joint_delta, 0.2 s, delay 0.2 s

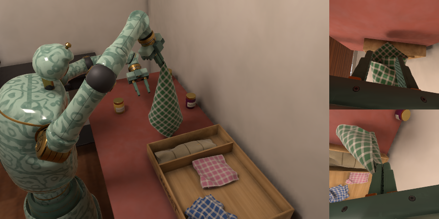R joints 158 8 -113 65 -92 105 -109, 589 -58 377, 44 -1 -90, 73 58 36, 2. L joints 86 51 -60 101 139 -76 -30, 550 123 137, 6 -82 -57, 100 0 10, 44. Torso joints 197. Base. Camera 239 -1020 906, 28 75 -60, 93 -35 -1

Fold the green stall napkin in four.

R497497498492500498282499 B500500500
